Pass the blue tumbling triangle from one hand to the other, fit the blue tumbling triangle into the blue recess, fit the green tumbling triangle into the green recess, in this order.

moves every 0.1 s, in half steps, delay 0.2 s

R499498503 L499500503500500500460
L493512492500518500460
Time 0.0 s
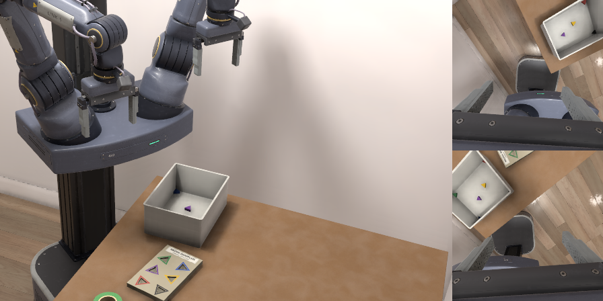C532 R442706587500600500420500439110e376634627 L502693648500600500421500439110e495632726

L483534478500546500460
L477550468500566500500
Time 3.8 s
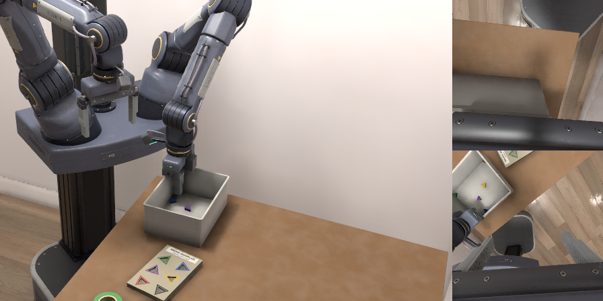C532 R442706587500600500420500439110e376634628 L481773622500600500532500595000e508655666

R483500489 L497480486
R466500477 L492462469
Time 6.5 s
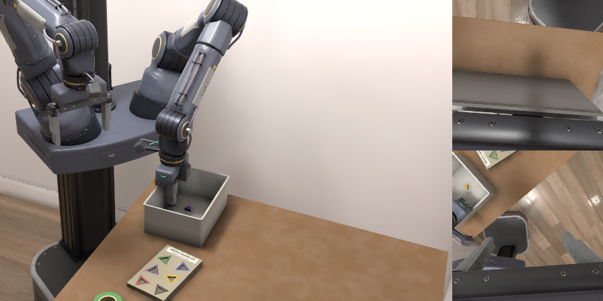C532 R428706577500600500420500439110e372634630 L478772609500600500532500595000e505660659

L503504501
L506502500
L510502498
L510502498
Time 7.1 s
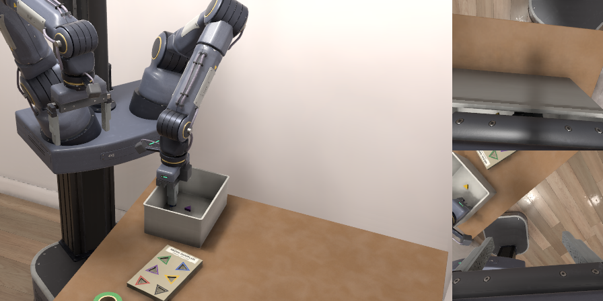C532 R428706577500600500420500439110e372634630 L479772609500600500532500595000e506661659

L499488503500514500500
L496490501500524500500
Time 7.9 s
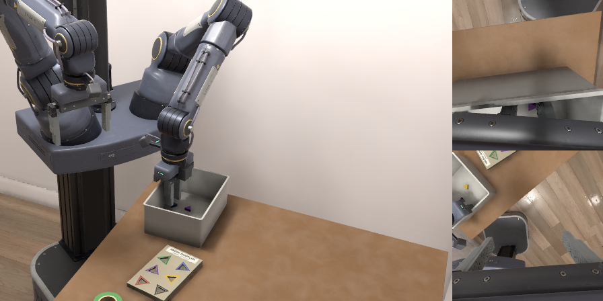C532 R428706577500600500420500439110e372634630 L479770608500600500553500585024e508661660

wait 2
L500510500
L498520501498498501500
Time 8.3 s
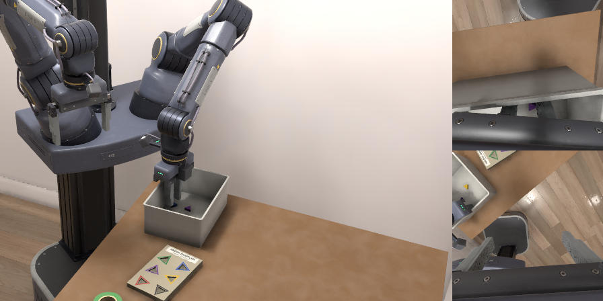C532 R428706577500600500420500439110e372634630 L479770608500600500553500585024e508661660

L499516503
hold
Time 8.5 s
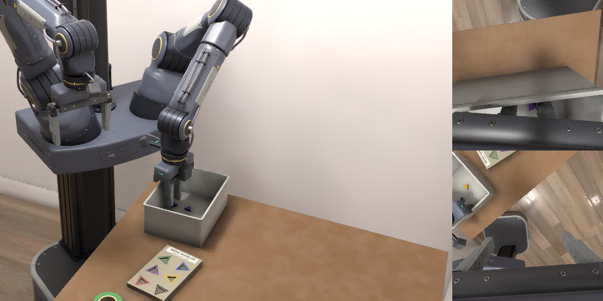C532 R428706577500600500420500439110e372634630 L479773608500600500552500585024e508662659

hold
L501500502500500500476
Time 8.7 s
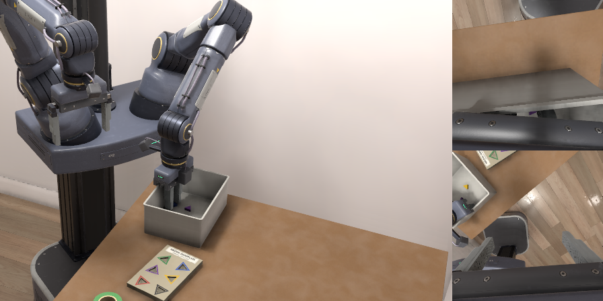C532 R428706577500600500420500439110e372634630 L479773608500600500552500585024e508663659

hold
hold
L498498501
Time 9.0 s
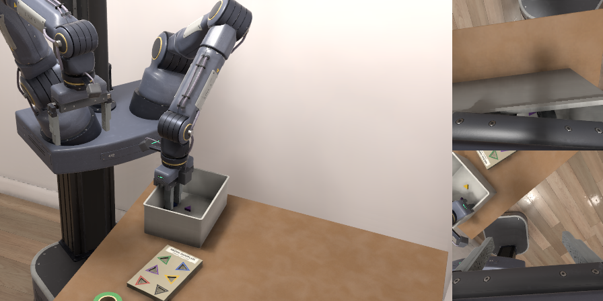C532 R428706577500600500420500439110e372634630 L479774608500600500552500585024e508663659

hold
L499498503
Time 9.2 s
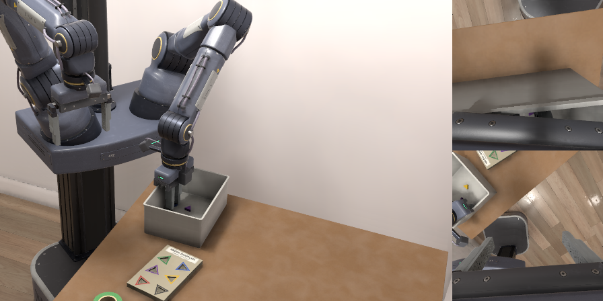C532 R428706577500600500420500439110e372634630 L479774608500600500552500585015e508663659

hold
hold
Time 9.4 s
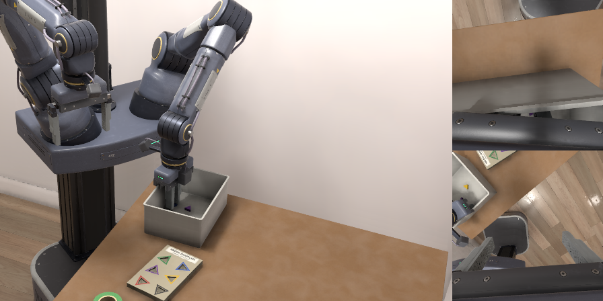C532 R428706577500600500420500439110e372634630 L478773608500600500552500585015e508663659

hold
R510506503505500492460 L501470502
R520512501511502483460 L501436502
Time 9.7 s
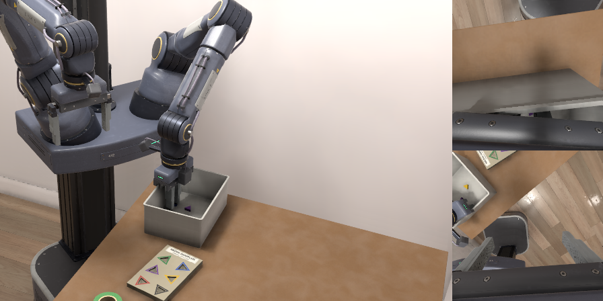C532 R429706577501600501421501439110e372634630 L479773608500600500552500585015e508663659

R529516502513502478460 L499412503
R535520502516500475500 L499406503501496502500
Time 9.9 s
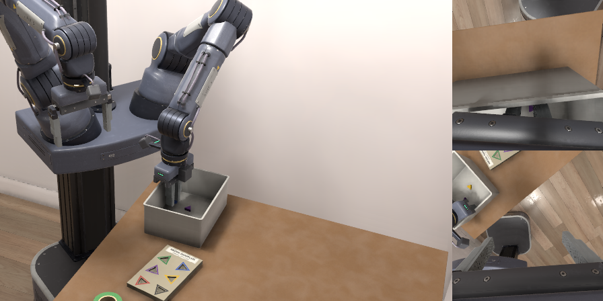C532 R430707577506600504420507440110e372634629 L479767608500600500552501585015e508659662

R537522501519502471460 L497424499494476513500
R536520499519502471460 L495450498490454523500
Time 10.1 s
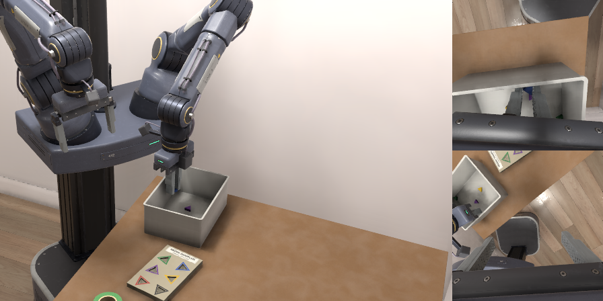C532 R435710577518598512422522441086e374634627 L478754608498600499549502587015e508655667

R537520501518502470460 L494464496489442532500
R537520501518502470460 L495468491491440538500
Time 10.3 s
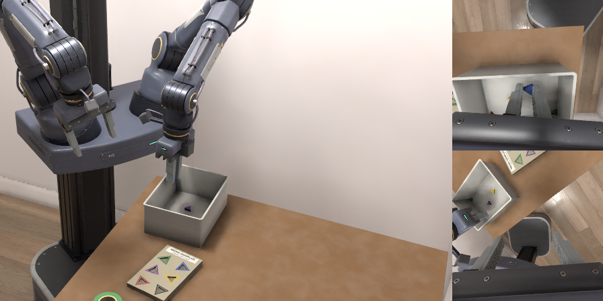C532 R439713577529594519425534444057e375635625 L478750607489599493531510595015e510652672

R536520499519502471473 L496470489492438541500
R536518499519502471500 L496470489497438542500
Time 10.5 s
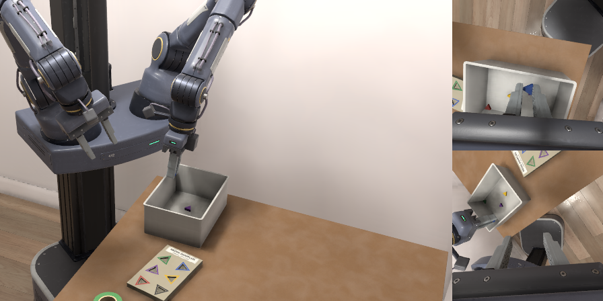C532 R442715576537590524428544447036e376636622 L477747606479597488512515598015e514651677

R536518499518502470500 L498470488501440547500
R534518500518502470500 L501470485503442548500
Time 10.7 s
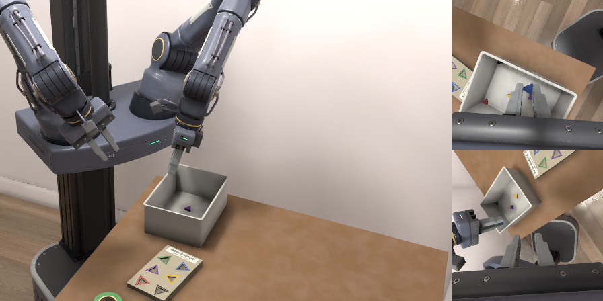C532 R446717576546583530432555451023e377638618 L477744605468593480486516598015e517651682

R534518500519502471500 L502472482508444550500
R534516500519502471500 L502474482512448553500
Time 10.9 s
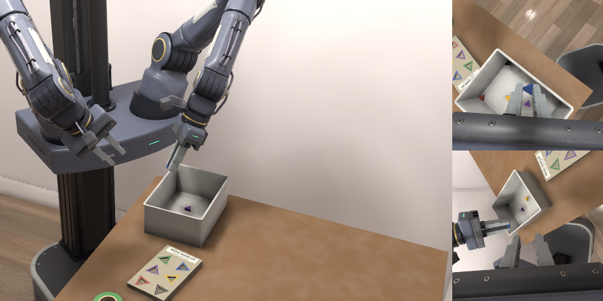C532 R450719576556575535439566456023e378640613 L477741603457586473462510592015e521652685

R534516500519500471500 L503476480514452555500
R533516498521502471500 L505476479517454556500
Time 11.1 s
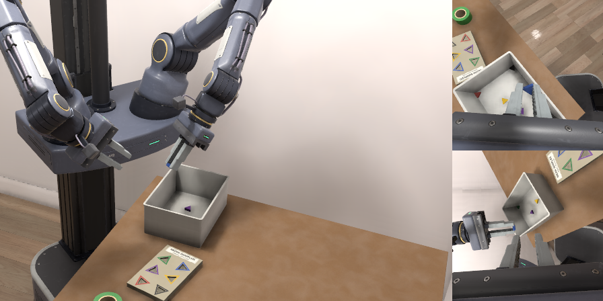C532 R454721575563566540446575461023e378643608 L477738601447578467443497582015e525655687

R534512500521502471500 L505478479519458557500
R536512504519502471500 L504478477523460560500
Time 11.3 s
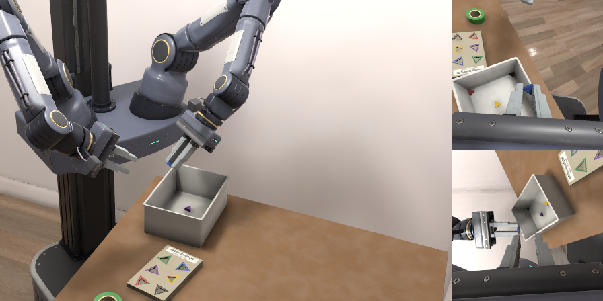C532 R458723575570555545455583468023e379647602 L478736598438568461432479570015e529658689

R537510507519500471500 L506480476525464561500
R538506509521500471500 L509482478525468561500
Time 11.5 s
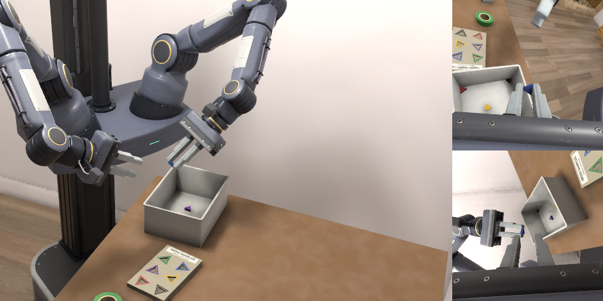C532 R462724575576544548464590474023e379652597 L478733596430557456430457557015e534664689

R537504512521502471500 L509482478528472562500
R537502514519502471500 L509480478530476563500
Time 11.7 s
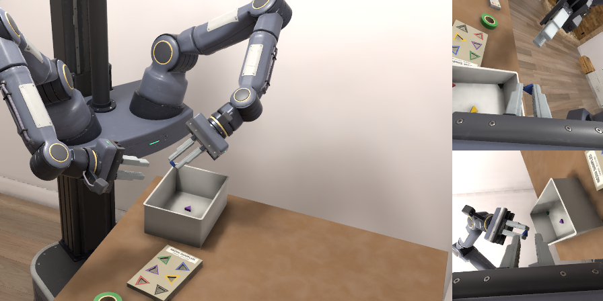C532 R467726576581528552477596484023e380657592 L479731592423541451439432539015e538669689

R536498516519500471500 L509480478531480565500
R535496519520500473500 L510480477532484567500
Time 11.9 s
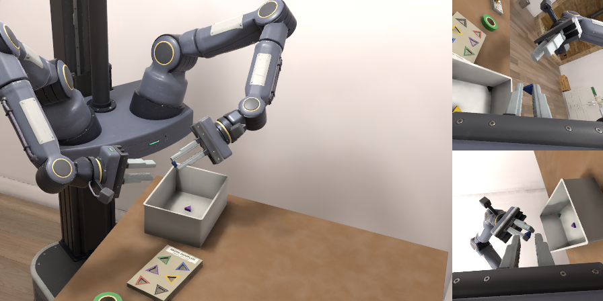C532 R470726577583519553485598489023e380662588 L480729590420532449450419529015e541675689

R530496518513500482500 L511480479531490565500
R527496520507500489500 L510480481530494562500
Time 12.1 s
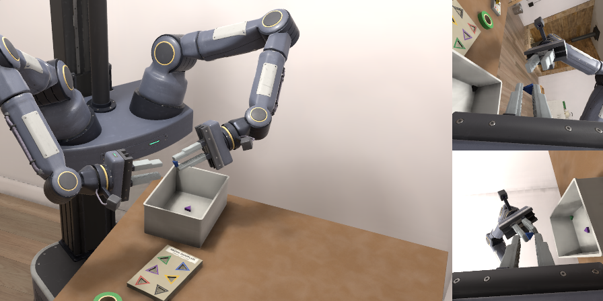C532 R474726579584506554495600497023e381668584 L481727587417517447471406515015e544682687

R524498519 L505488490519496540500
R518498514
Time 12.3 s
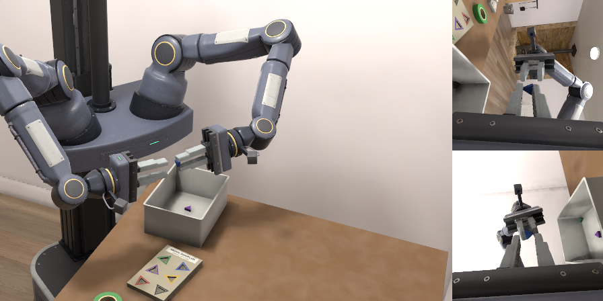C532 R477725581584501554499600499023e382670582 L483725585416504446494400503015e545688685

R508498510500500500500 L499498503
hold
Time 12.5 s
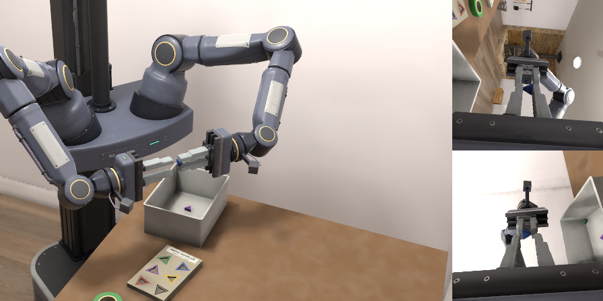C532 R480725582584500554500600500023e383670582 L483725584416500446500400500015e546690685

hold
hold
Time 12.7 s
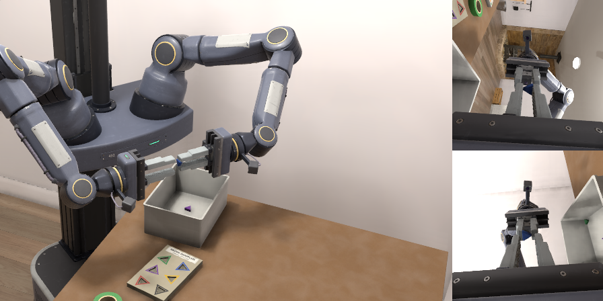C532 R480725583584500554500600500023e383670582 L483725584416500446500400500015e546690685

hold
R511498507
R519496512
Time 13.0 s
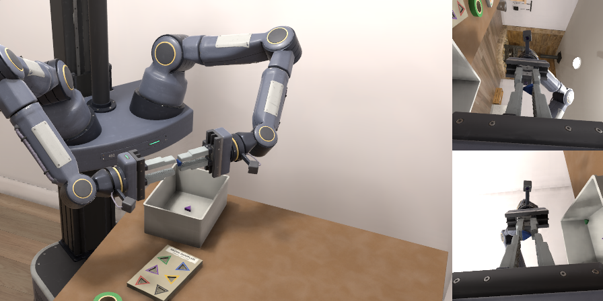C532 R480725583584500554500600500023e383670582 L483725584416500446500400500015e546690685

R519496512
R512498510
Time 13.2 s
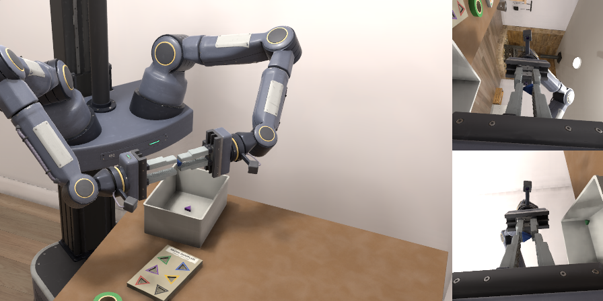C532 R482725584584500554500600500023e384670582 L483725584416500446500400500015e546690685

hold
hold
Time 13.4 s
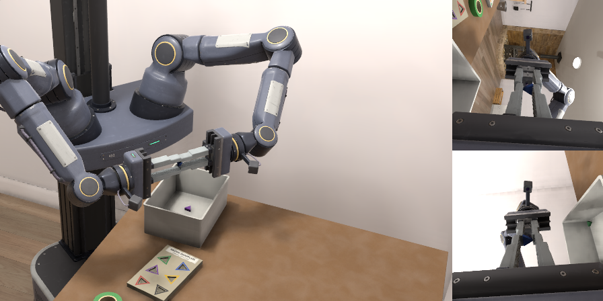C532 R483725584584500554500600500023e385670581 L483725585416500446500400500015e546690685

R502498506
hold
R502498506500498500477
R500498504
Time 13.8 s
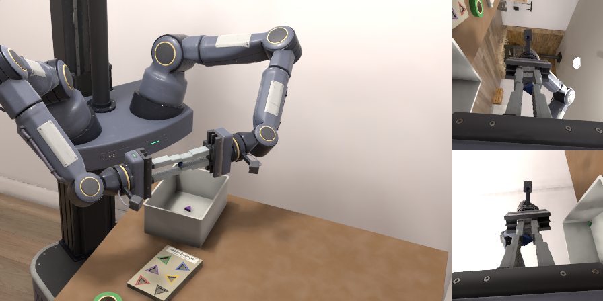C532 R484725584584500554500600500023e385670581 L483725585416500446500400500015e546689685

R499498503500500500500
hold
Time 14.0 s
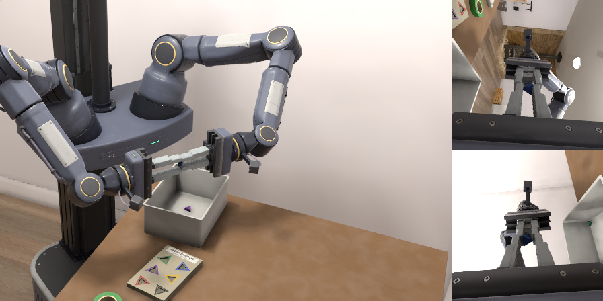C532 R484725584584500554500600500023e385671581 L483725585416500446500400500015e546690685

R499498503
hold
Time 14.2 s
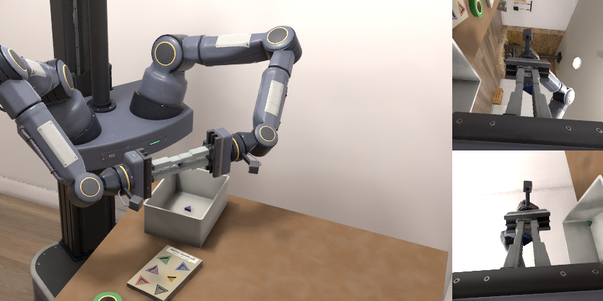C532 R483725584584500554500600500015e385671581 L483725585416500446500400500015e546690685

hold
L498498501500500500510
L498498501500500500509
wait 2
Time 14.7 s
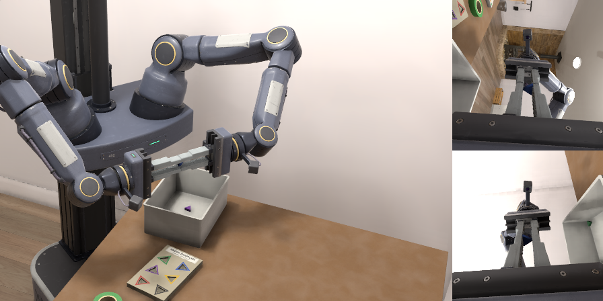C532 R483725584584500554500600500015e385670581 L483725584416500446500400500015e546690685

hold
hold
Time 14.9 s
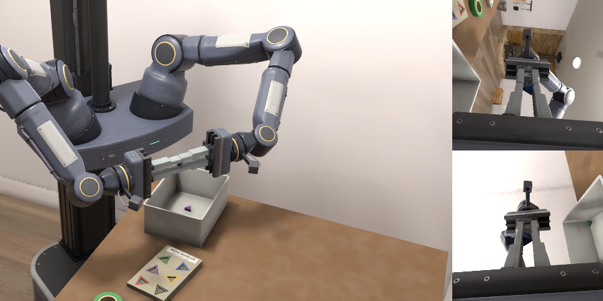C532 R483725584584500554500600500015e385670581 L483725584416500446500400500024e546690685

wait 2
R486506480492500514500 L522500518505500496536
R474514454483500528500 L548502537509498490500
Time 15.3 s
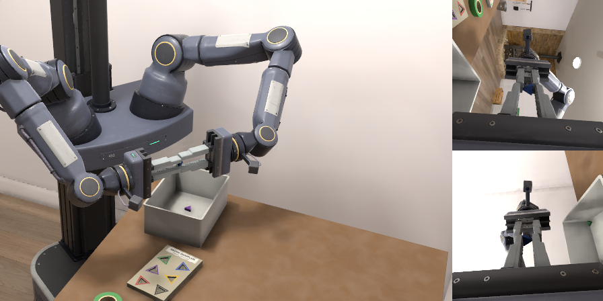C532 R483725584584500554500600500015e385670581 L483725584416500446500400500024e546690685

R487524437473500547500 L567500558519496482500
R510532430464500558500 L569500570527494475500
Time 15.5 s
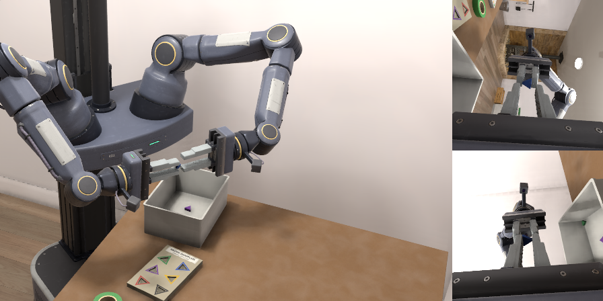C532 R480727579583512554490599494015e385667583 L488725588417505445496400497029e546685689

R527534424459500567500 L570494583530492472500
R534534425459502567500 L563492587530492472500
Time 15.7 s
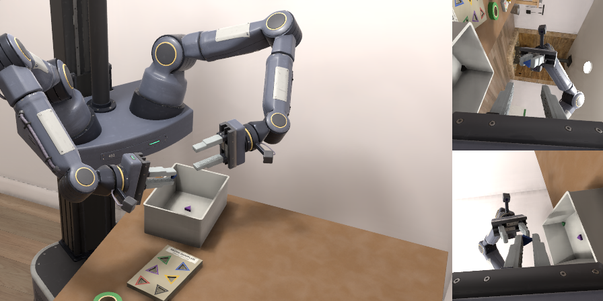C532 R481730571578536551469593482015e391663586 L496725595419518444487402487058e544676696

R535536427458504565500 L562490590529490470500
R529542429456504566500 L560490591529490470500
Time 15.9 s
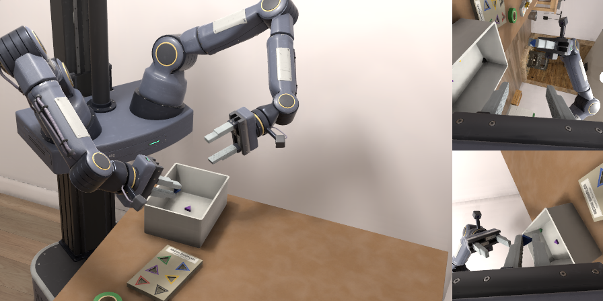C532 R485734563566561544447579469015e400660589 L503725605423532444478406475060e539665704

R520554439458502565500 L559490589527488470500
R513570448458502565500 L562490590529486470500
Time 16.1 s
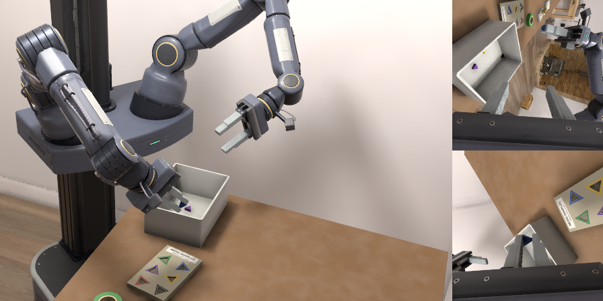C532 R488738555549581532430558459015e412661592 L510724614430547446469412464060e532655711

R502582465458504565500 L564490591529486470500
R493582481462502557500 L562488590525486471500
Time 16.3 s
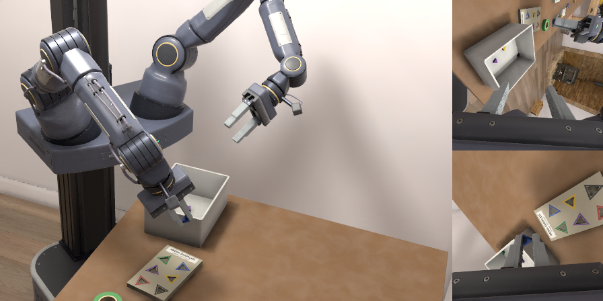C532 R490748548522597515416526452015e425665594 L519722627442563448460423451060e524648717

R493576492475500535500 L562486592525484469500
R494564500 L562488590525484469500
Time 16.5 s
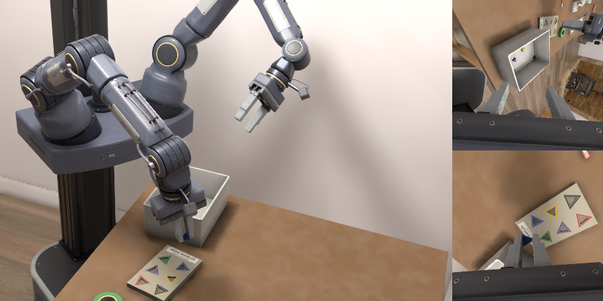C532 R489755546506600504413507451015e436669598 L524721634449571451456430444060e517642722

R494538502499500503500 L552490575520486473500
L541490557516490479500
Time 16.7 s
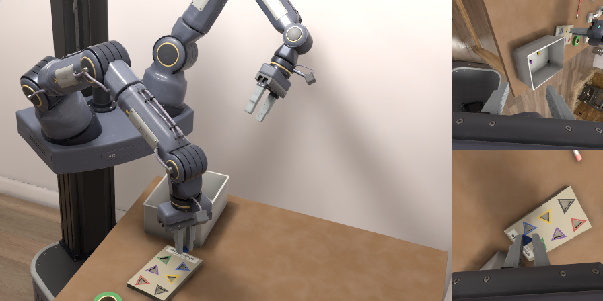C532 R489762546500600500413500450015e439672599 L531720644461580455453440435060e509639726

L523494534508494488500
L507498512
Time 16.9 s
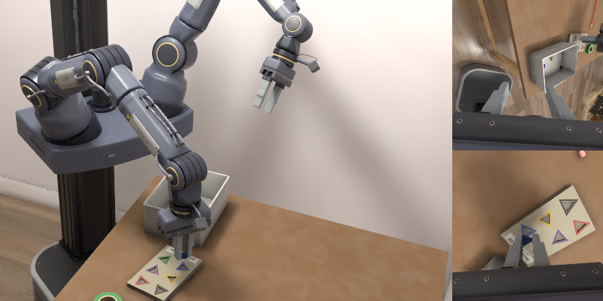C532 R489763546500600500413500450015e440673599 L536719650470585458451448430060e505637728

R498500501
hold
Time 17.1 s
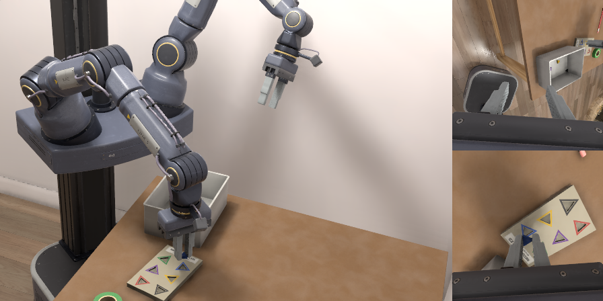C532 R489763546500600500413500450015e440673599 L537719652471586458451449429060e504636728

hold
hold
R496498501 L496498500
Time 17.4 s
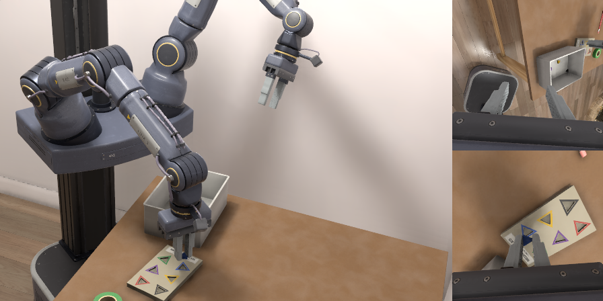C532 R489764546500600500413500450015e440673599 L537719652471586459451450429060e504636728

R496498500 L494498500
R496498500 L496498500
hold
